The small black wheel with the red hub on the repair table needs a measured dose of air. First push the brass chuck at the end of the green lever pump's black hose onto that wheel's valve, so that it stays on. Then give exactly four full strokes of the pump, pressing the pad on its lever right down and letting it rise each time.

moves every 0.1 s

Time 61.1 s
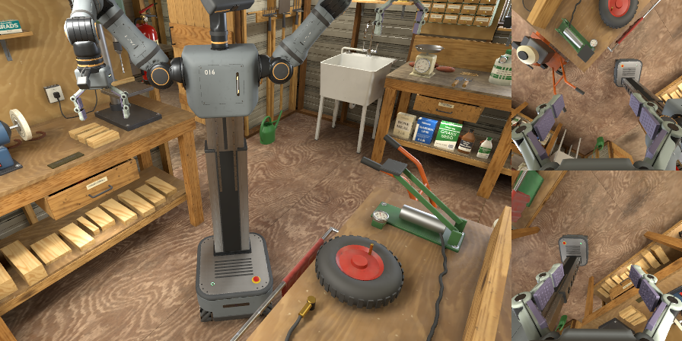C532 R391588471500600500401500489106e370519549 L601541510500600500401500489106e567523573

R499499501 L499499501
L500499502
L502500503499500500500
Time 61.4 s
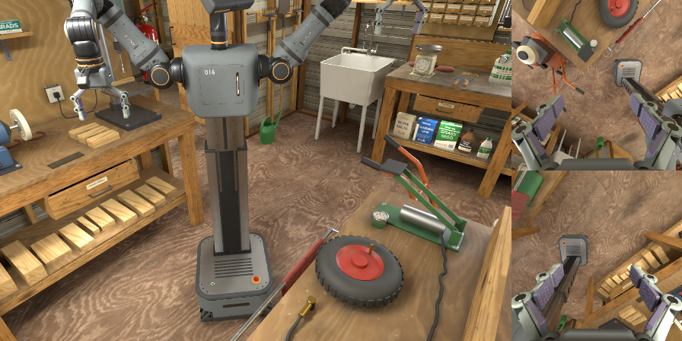C532 R391588471500600500401500489106e370519549 L601541510500600500401500489106e567523573

L506502505498500500500
L512504508497499501500
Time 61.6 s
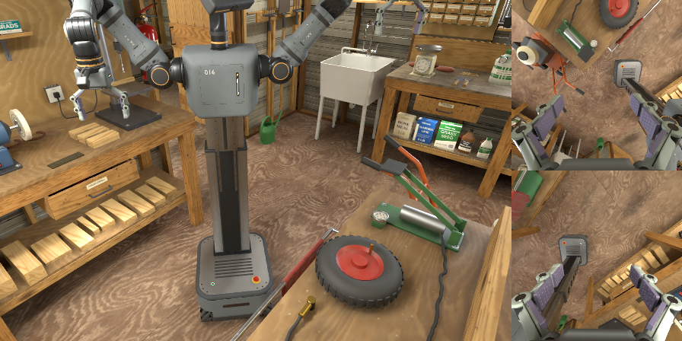C532 R391588471500600500401500489106e370519549 L602541510500600499401500489106e568524574

L517507511496499501500
L522510512494499501500
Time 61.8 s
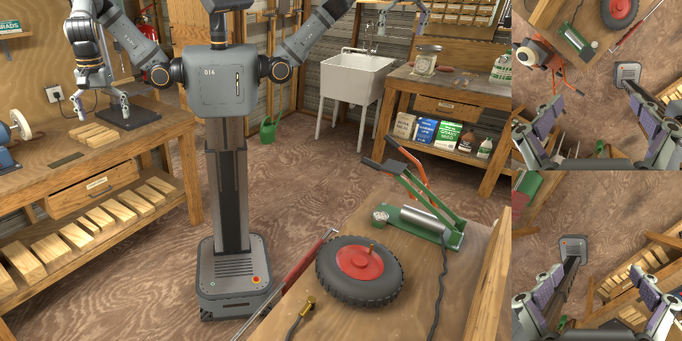C532 R391588471500600500401500489106e370519549 L605542512499600496401499488106e570526575

L526514513493499501500
L529518513492499501500
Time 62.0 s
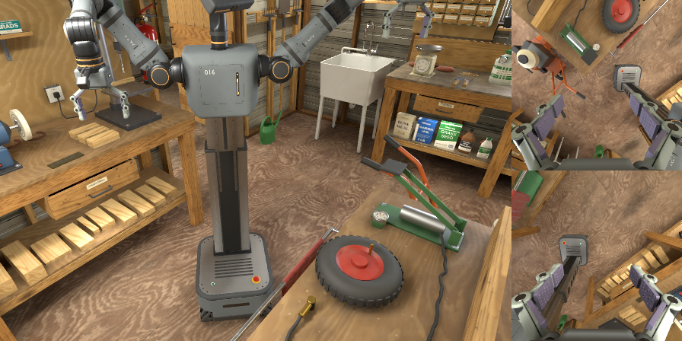C532 R391588471500600500401500489106e370519549 L610545514498600491401497488106e574530578

L531522511492499501500
L531527508491500501500
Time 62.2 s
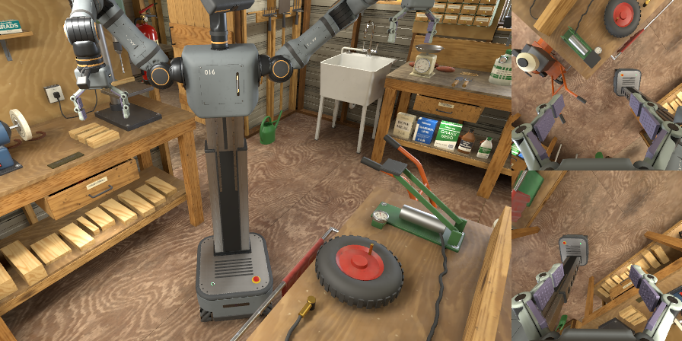C532 R391588471500600500401500489106e370519549 L616549516497599486401495487106e578536581

L531531503490500502500
R499500501 L530535497489501502500
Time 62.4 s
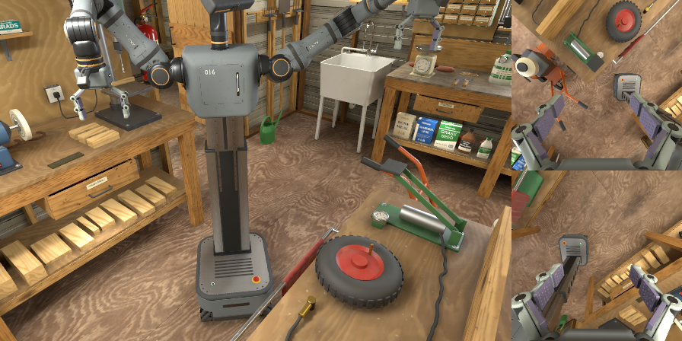C532 R391588471500600500401500489106e370519549 L623555517496598479401493488106e583544583

L528537490489501501500
L524538481488502500500
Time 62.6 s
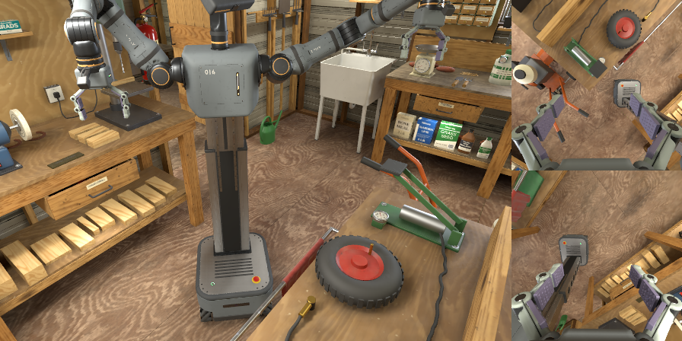C532 R391588471500600500401500489106e370519549 L628562516494596472401490489106e588553583

L518538470487503500500
L511535460487504500500
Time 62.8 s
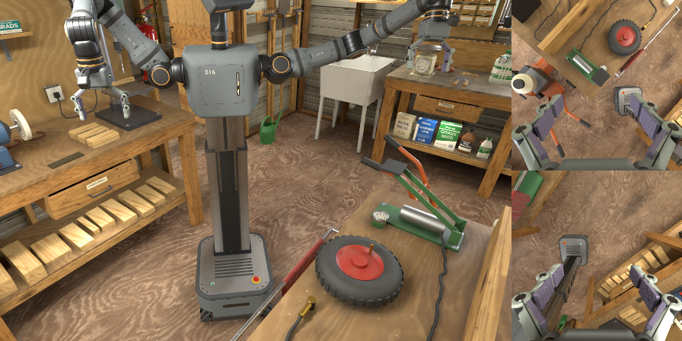C532 R391588471500600500401500489106e370519549 L633570511493593464401489492106e591564580

L503530449487505499500e510550465
L496522439486506498500e505547456
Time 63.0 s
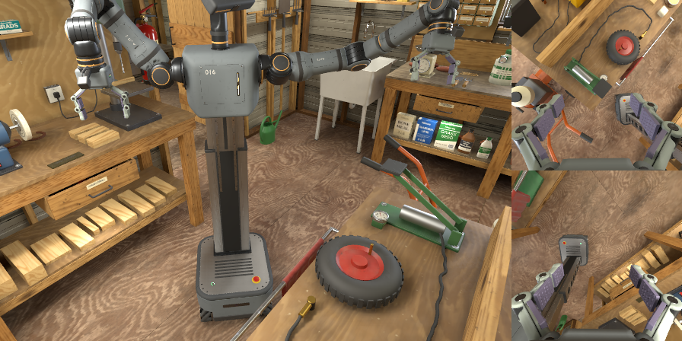C532 R391588471500600500401500489106e370519549 L634576501491589456401488496106e594573574

L487513430485507497500e500543447
L479504424485507496500
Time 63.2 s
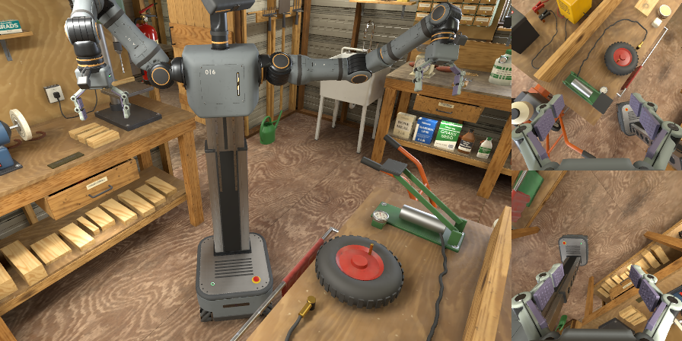C532 R391588471500600500401500489106e370519549 L633580489490585448401489502106e594582564

L471498420486507495500
L464497418488507495500
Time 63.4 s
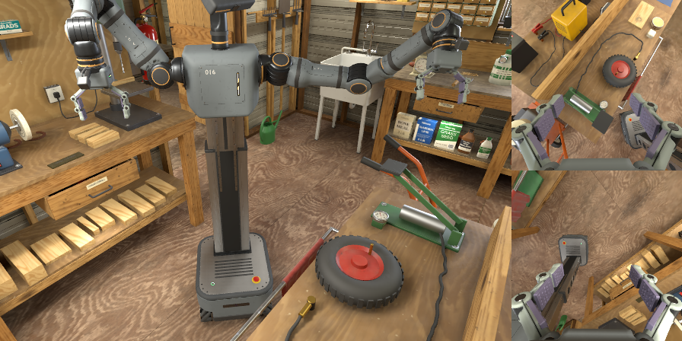C532 R391588471500600500401500489106e370519549 L628580473489580441401492508106e592587552

L457503418492507496500
L451516420496506497500
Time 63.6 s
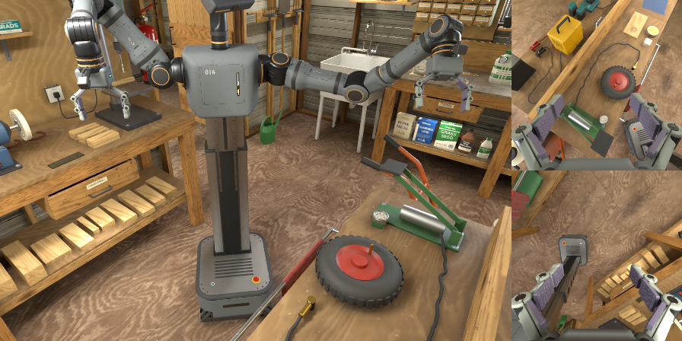C532 R391588471500600500401500489106e370519549 L621580458488577437401495513106e587590539

L446532423500506497500
L441547428503506498500
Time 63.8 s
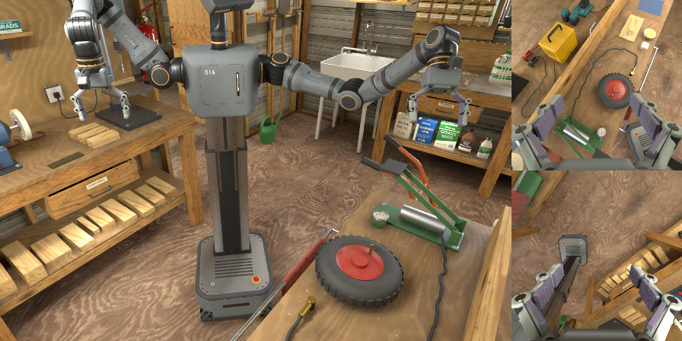C532 R391588471500600500401500489106e370519549 L611586442487577438401497517106e581594528

L436558436506507498500
L432564445508507498500
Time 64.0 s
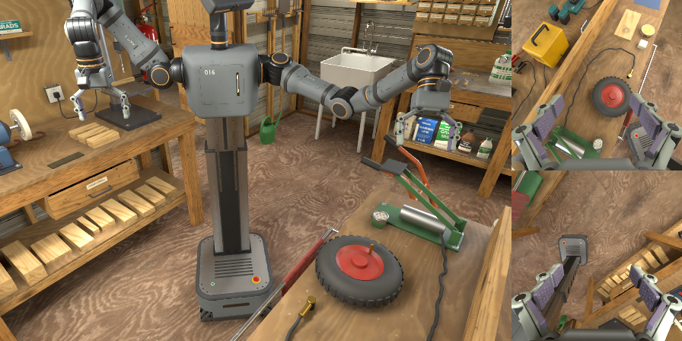C532 R391588471500600500401500489106e370519549 L599596429485579441402497521106e573598520

L430564454509507497500
L429560462509507497500
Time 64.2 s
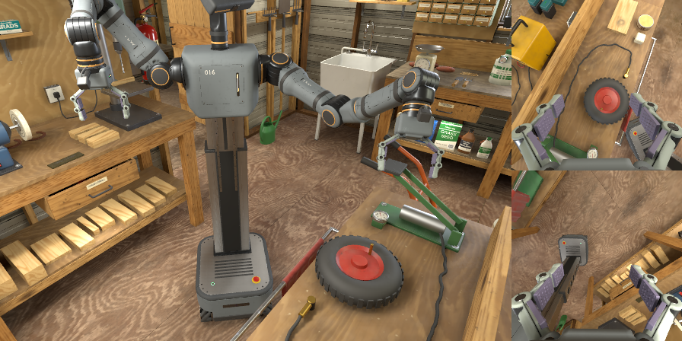C532 R391588471500600500401500489106e370519549 L586609420483583447403497526106e564602513

L429555469508508497500
L432549476507508497500
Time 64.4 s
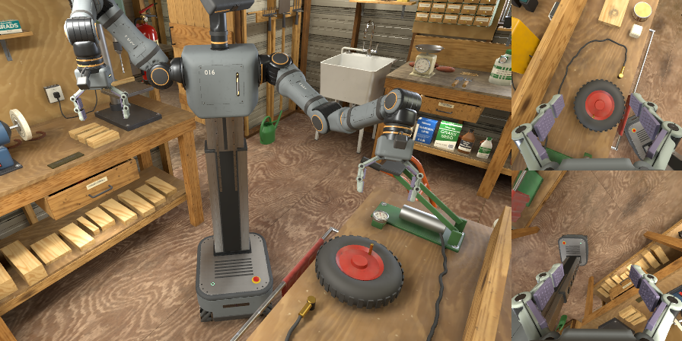C532 R391588471500600500401500489106e370519549 L573620413482586453405497530106e556605509

L436543483506507496500
L443536488505507496500
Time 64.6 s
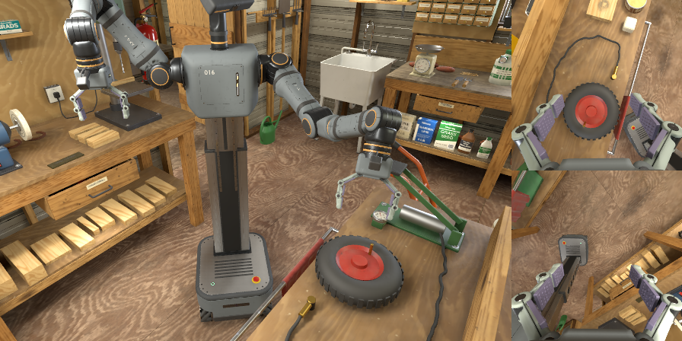C532 R391588471500600500401500489106e370519549 L560628409482589458406498535106e548608506

L449530492504506497500
L457523495503506498500
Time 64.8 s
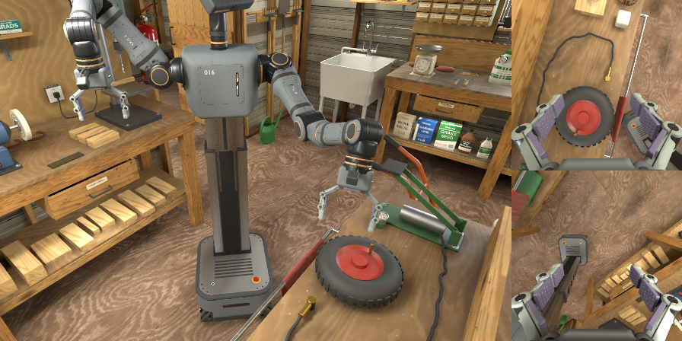C532 R391588471500600500401500489106e370519550 L550634407483590461408499539106e541610504

L466518498502505498500
L475513499
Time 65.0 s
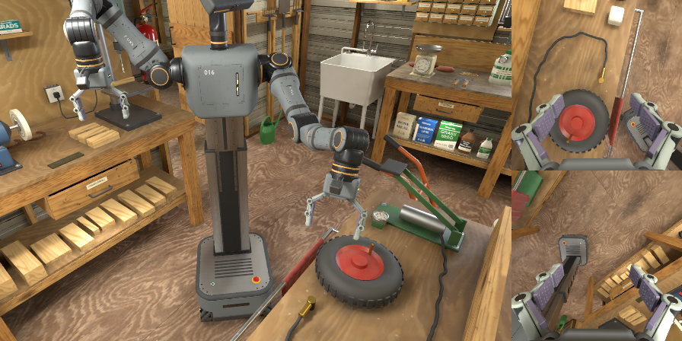C532 R391588471500600500401500489106e370519550 L543638406483591463409500542106e537611503

L485508500501502499500
L492503501
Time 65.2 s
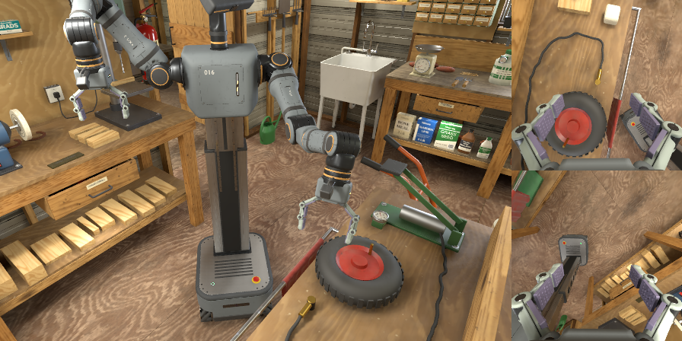C532 R391588471500600500401500489106e370519550 L539641406483592464410500544106e535612503

hold
hold
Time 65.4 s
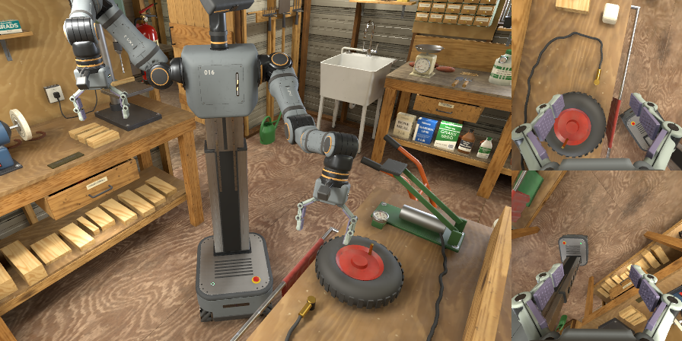C532 R391588471500600500401500489106e370519549 L539641406483592464410500544106e534612503

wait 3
L501498502
L501497503
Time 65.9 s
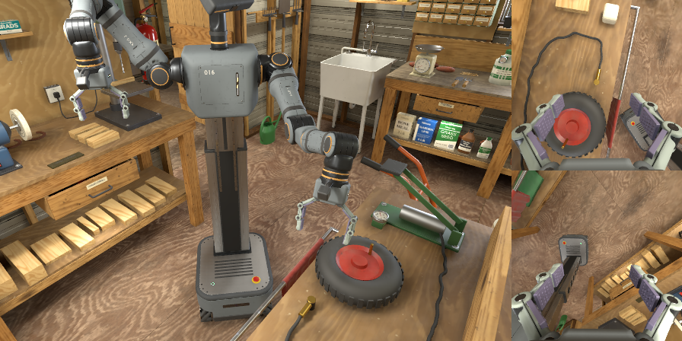C532 R391588471500600500401500489106e370519549 L539641406483592464410500544106e534612503

hold
hold
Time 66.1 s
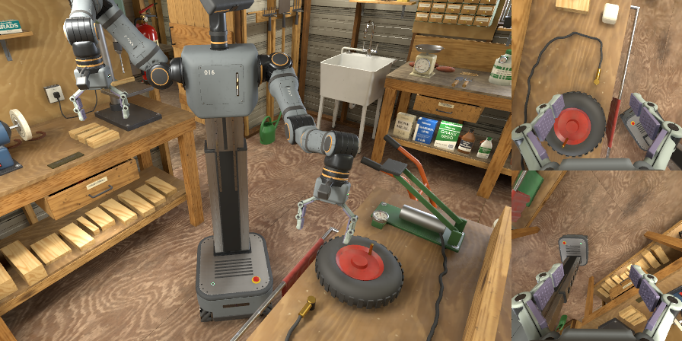C532 R391588471500600500401500489106e370519549 L539640406483592464410500544106e535612503

hold
L501500501
R500503502e502503498 L501503501e500502499
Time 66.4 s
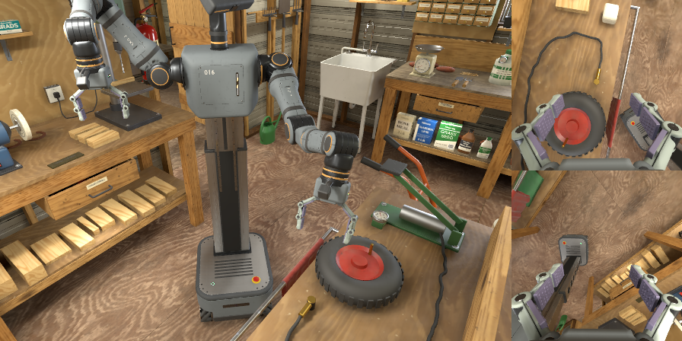C532 R391588471500600500401500489106e370519549 L539640406483592464410500544106e535612503

R500510502e502510498 L500509502e500509499
R501518502e502518498 L500517502e500517499
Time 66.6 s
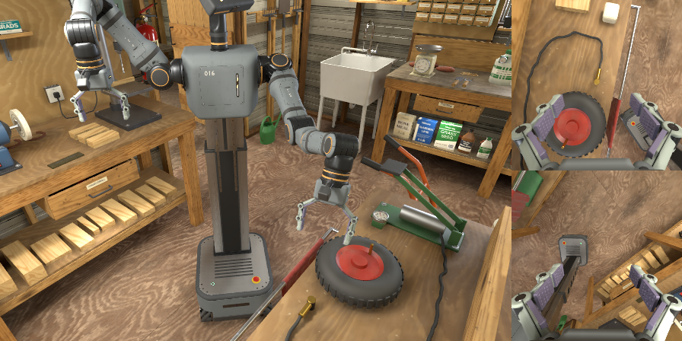C532 R391590471500600500401500489106e369521549 L539642406483592464410500544106e535614503

R501524501e502522497 L500524502e500521499
R500529501e499525496 L500530501e500524500
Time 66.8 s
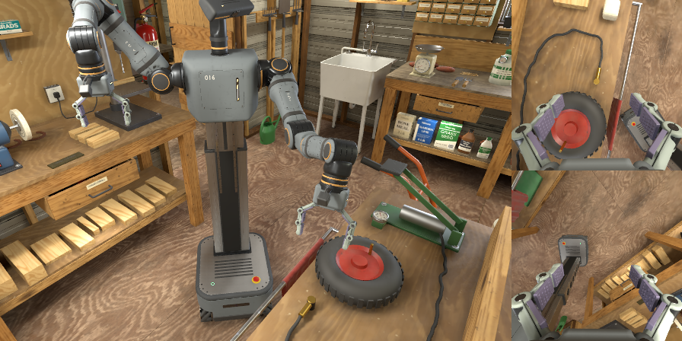C532 R391595471500600500401500489106e370525549 L539647406483592464410500544106e535618503

R500527501e499524496 L500528501e500523500
R500524502e501523497 L500524502e500522499
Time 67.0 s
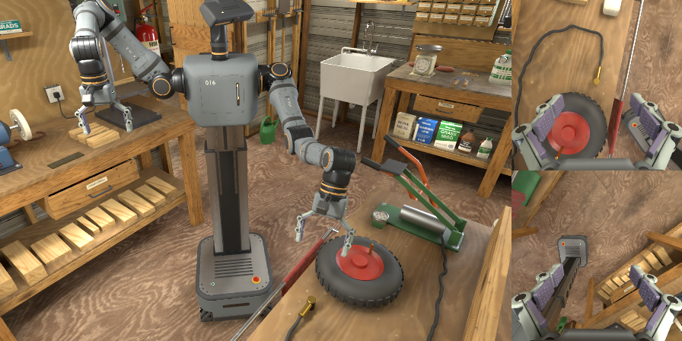C532 R391601471500600500401500489106e369530549 L539653406483592464410500544106e535623503

R500522502e502522498 L500521502e500521499
R500522502e502522498 L501521502e500521499
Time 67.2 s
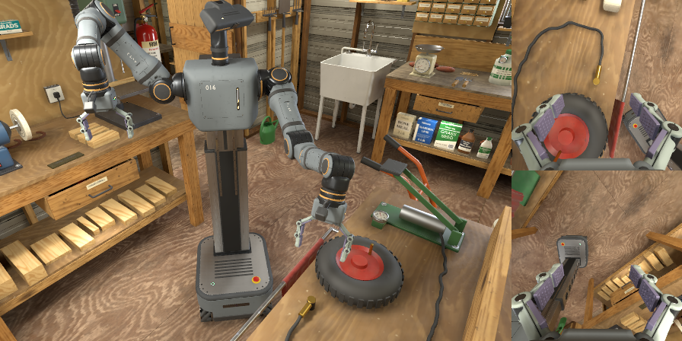C532 R391605471500600500401500489106e369534549 L539657406483592464410500544106e534628503

R500521502e503522498 L501521502e500520499
R500522501e503522498 L501522501e500521499
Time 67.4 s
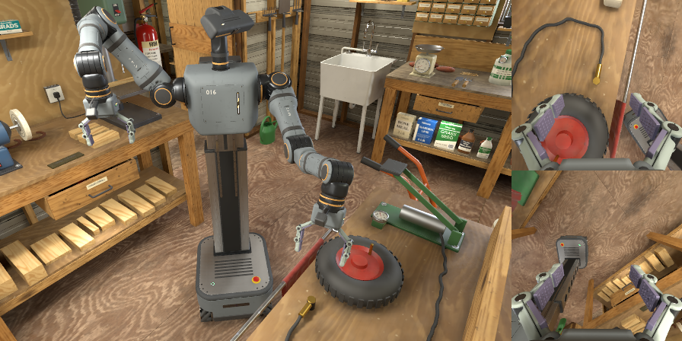C532 R391609471500600500401500489106e369539549 L539661406483592464410500544106e535632503

R501522501e503523498 L500523501e500522499
R501524501e502523498 L500524501e500522499
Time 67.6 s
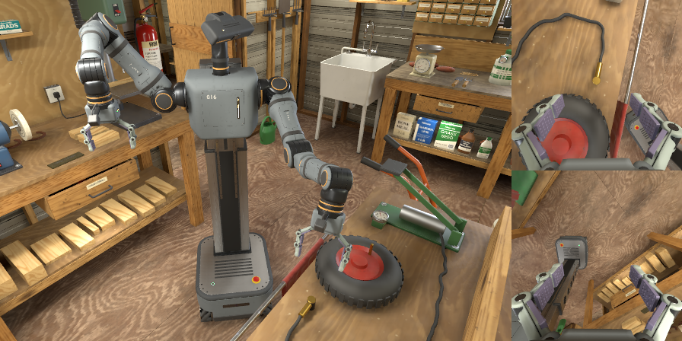C532 R391614471500600500401500489106e369543549 L539666406483592464410500544106e535637503

R500523502e502523498 L500523502e500522499
R500520502e503522498 L500519502e500521499
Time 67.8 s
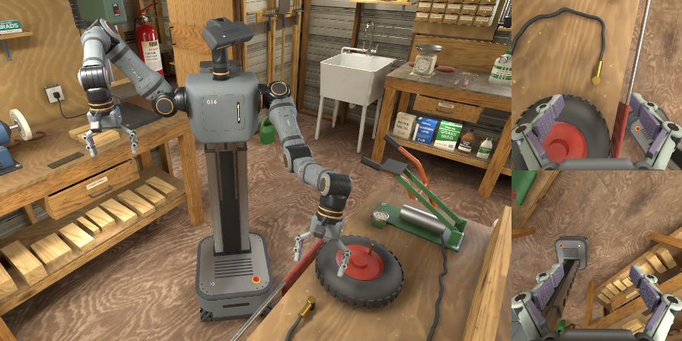C532 R391619471500600500401500489106e369548549 L539671406483592464410500544106e535641503

R500513502e505518499 L500513502e500516498
hold
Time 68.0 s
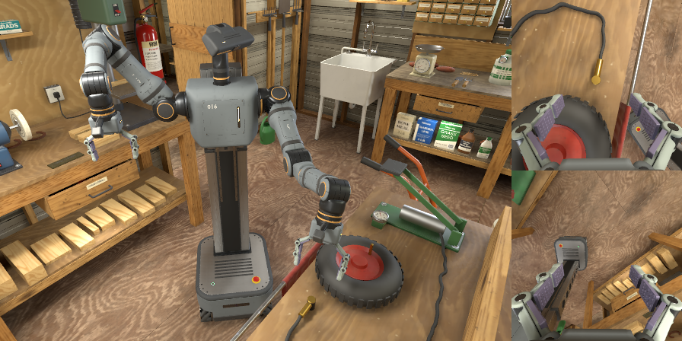C532 R391622471500600500401500489106e369552549 L539674406483592464410500544106e535646503

hold
hold
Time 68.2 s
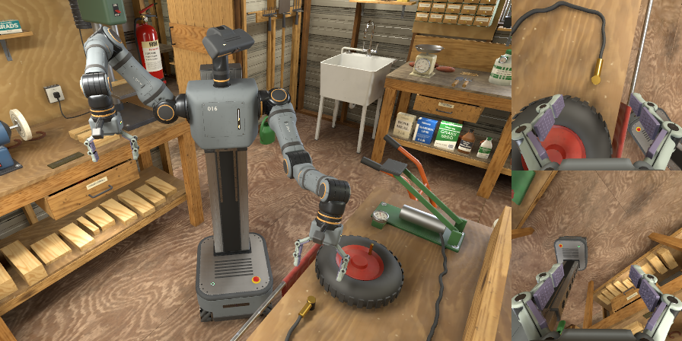C532 R391622471500600500401500489106e370553550 L539674406483592464410500544106e535646503

hold
hold
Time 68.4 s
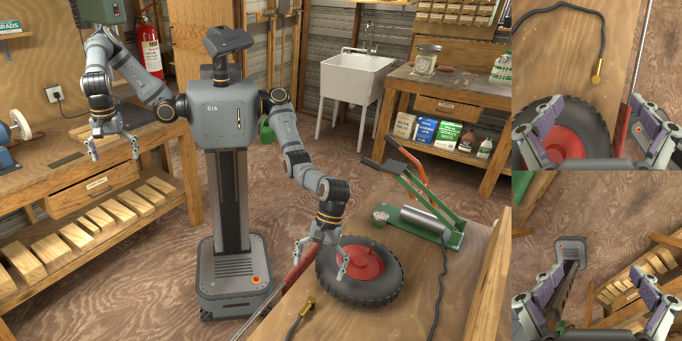C532 R391622471500600500401500489106e370553550 L539674406483592464410500544106e535646503

L499507497500500500460
L498515493499501501460
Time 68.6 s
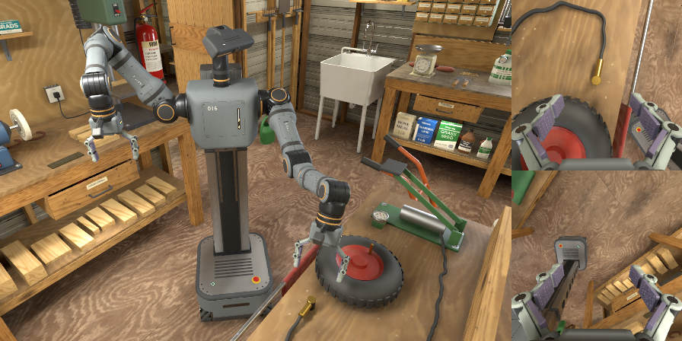C532 R391622471500600500401500489106e370553549 L539676405483592464410500544106e534646503

L495525489499501501460
L494530487499502500460
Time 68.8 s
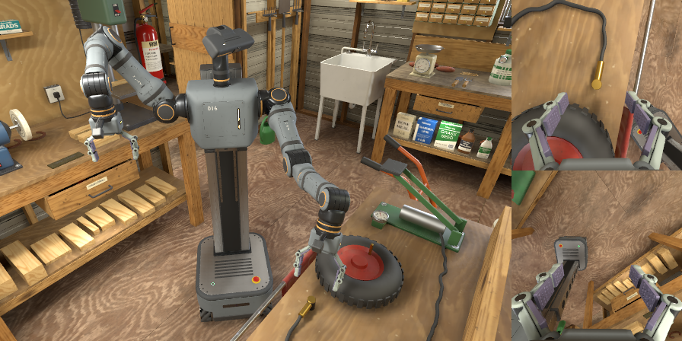C532 R391622471500600500401500489106e370553549 L538681403482592464411500545089e534645502

L494530488499501500460
L495525490499500500464
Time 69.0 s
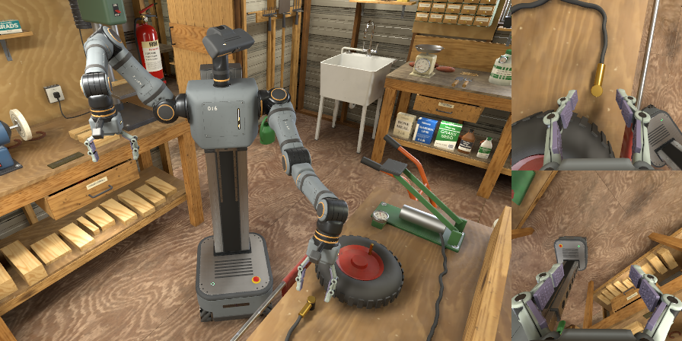C532 R391622471500600500401500489106e370553550 L537687400481592464411500546060e533642501

L496519493
L497513496
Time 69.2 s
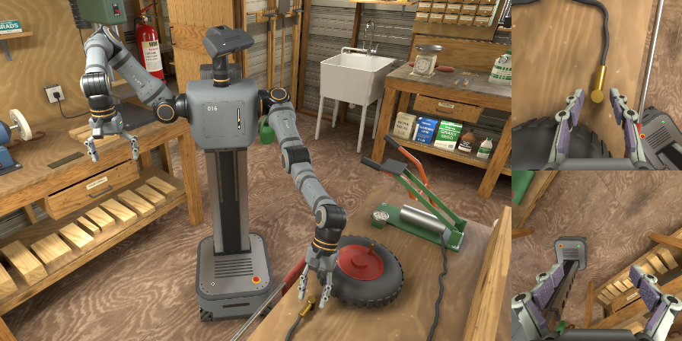C532 R391622471500600500401500489106e370553550 L536691398481591464411500545046e532639500

L498507498
L499504500
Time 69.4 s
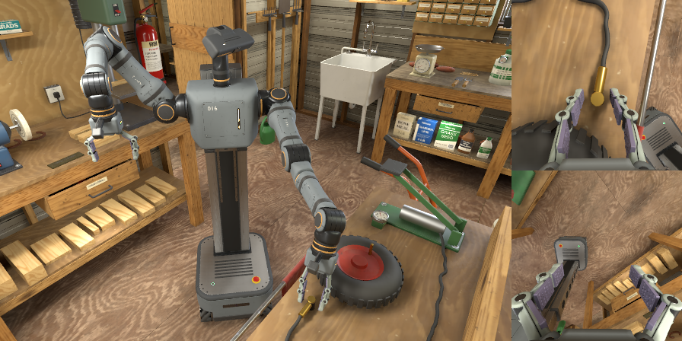C532 R391622471500600500401500489106e370553550 L535692398481591464411500545046e532637499

hold
hold
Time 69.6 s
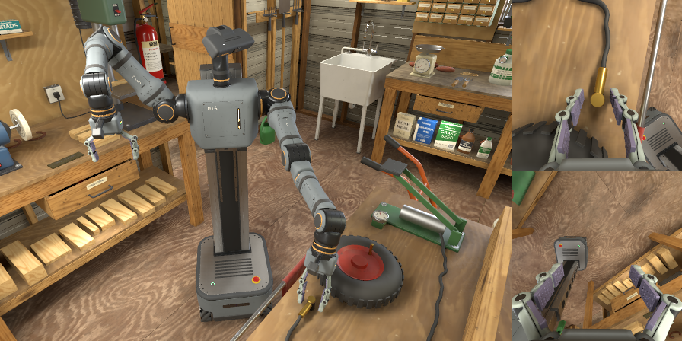C532 R391622471500600500401500489106e370553550 L535692397482591464411500545046e532636499

hold
L500499503500500500460
L500499503500500500460
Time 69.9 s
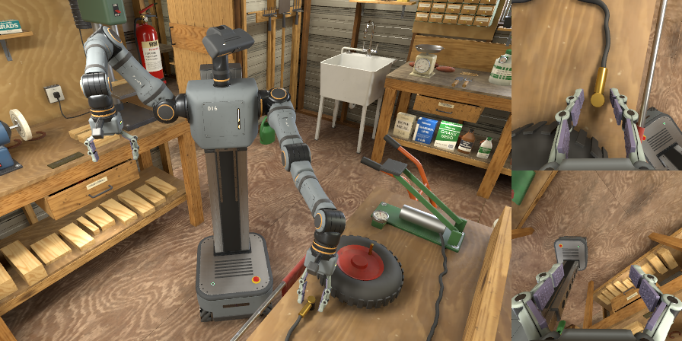C532 R391622471500600500401500489106e370553550 L535692398482591464411500545046e532636499

L500499503500500500460
L500498503500500500460
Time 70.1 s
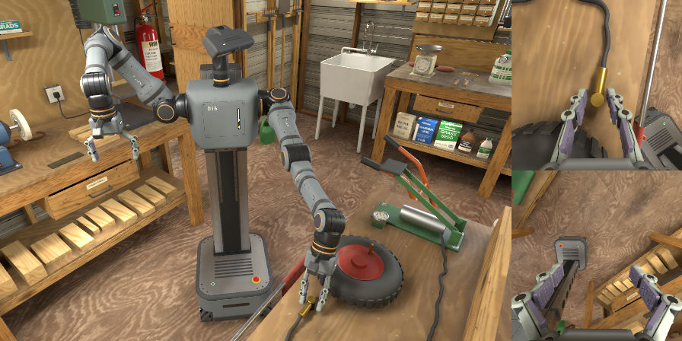C532 R391622471500600500401500489106e370553550 L535692398482591464411500545028e532636499

L500498503500500500465
hold
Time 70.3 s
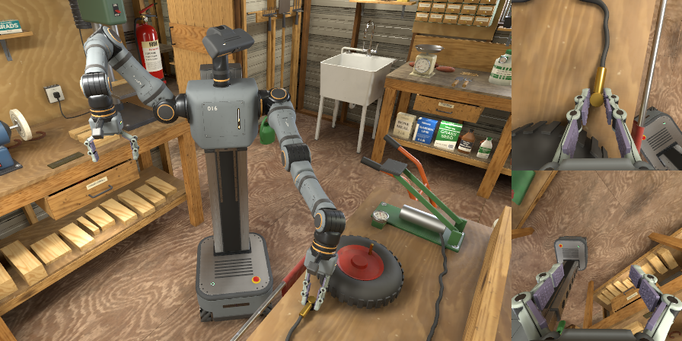C532 R391622471500600500401500489106e370553550 L535692398482591464411500545023e532636499

L500499502
hold
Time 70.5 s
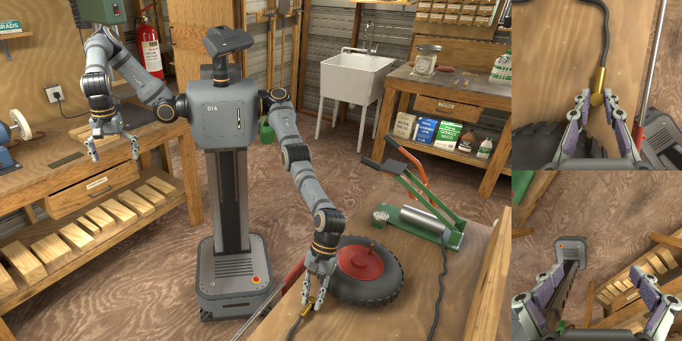C532 R391622471500600500401500489106e370553550 L535692398482591464411500545022e532636499

hold
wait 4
L500499504
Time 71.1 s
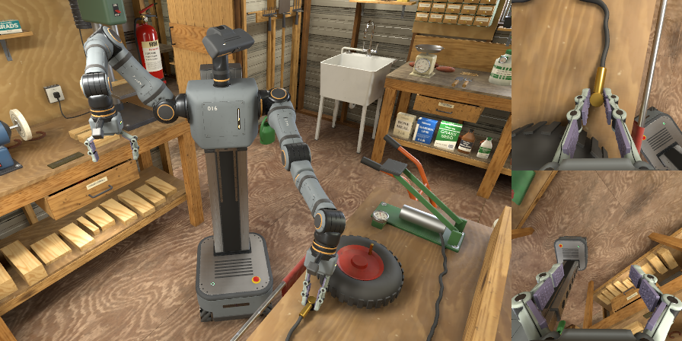C532 R391622471500600500401500489106e370553549 L535692397482591464411500545022e532636499

hold
hold
